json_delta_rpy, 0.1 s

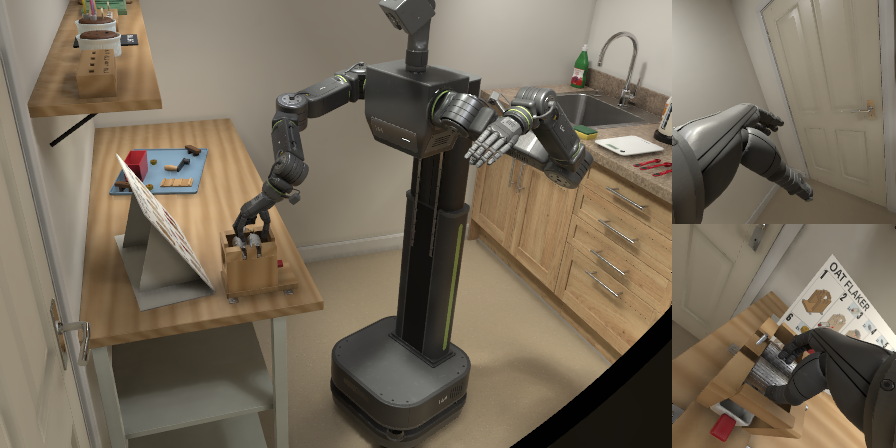R 645 36 144, 3 -2 -100, 93 -37 4, 40, tips 13 15 105, 20 67 105, 6 69 105, -8 34 55, -18 33 50. L 390 501 450, 57 -25 -79, -79 -45 -42, 81, tips 13 10 103, 18 -89 104, 3 -90 105, -11 -90 102, -24 -88 86. Base. Camera 1374 1240 924, -57 -68 -47, -78 63 2

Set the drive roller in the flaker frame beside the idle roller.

{"right": {"position": {"x": 0.1, "y": 0.0, "z": 2.1}, "grip": 0.74}, "left": {"position": {"x": 0.6, "y": 0.0, "z": -0.1}}}
